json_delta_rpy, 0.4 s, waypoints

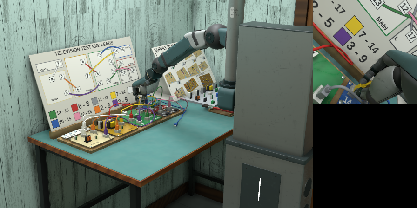R 171 779 56, 10 8 -99, 3 100 8, 2, tips 15 35 124, 16 58 125, 7 45 63. Base. Camera -1364 -518 698, 75 58 -31, 62 -79 0

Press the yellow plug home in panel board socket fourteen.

{"arm": {"position": {"x": 1.0, "y": 0.2, "z": -5.4}, "rotation": {"roll": 0.2, "pitch": 0.6, "yaw": -0.4}, "grip": 0.00, "thumb": {"thumb_x": 1.8, "thumb_y": 17.8, "thumb_z": -5.9}, "index": {"index_x": 3.2, "index_y": -17.7, "index_z": -6.9}}, "base": {"forward": 0.1, "left": 0.0, "turn_left": 0.0}}
